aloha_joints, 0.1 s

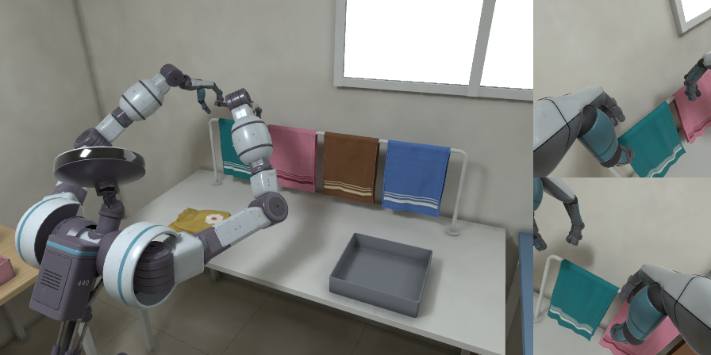R joints 116 17 -35 84 34 -91 35, 942 -59 1219, 33 16 -93, 94 3 34, 56, tips 21 20 153, 30 96 155, 6 96 155. L joints 140 32 -69 65 78 -67 20, 989 162 1275, 26 -19 -95, -92 26 -31, 56, tips 21 -20 153, 30 -96 155, 6 -96 155. Torso joints 292. Base. Camera -558 -940 1816, 79 43 -44, 46 -89 -4
[2.449, 0.566, -1.204, 1.136, 1.361, -1.174, 0.340, 0.47, 0.021, -0.020, 0.153, 0.030, -0.096, 0.155, 0.006, -0.096, 0.155, 2.033, 0.297, -0.605, 1.471, 0.597, -1.592, 0.614, 0.47, 0.021, 0.020, 0.153, 0.030, 0.096, 0.155, 0.006, 0.096, 0.155, 0.292, 0.000, 0.000, 0.000]

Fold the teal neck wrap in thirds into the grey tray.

[2.463, 0.500, -1.231, 1.000, 1.336, -1.179, 0.380, 0.47, 0.021, -0.020, 0.153, 0.030, -0.096, 0.155, 0.006, -0.096, 0.155, 2.102, 0.226, -0.613, 1.283, 0.594, -1.542, 0.584, 0.47, 0.021, 0.020, 0.153, 0.030, 0.096, 0.155, 0.006, 0.096, 0.155, 0.291, 0.000, 0.000, 0.000]
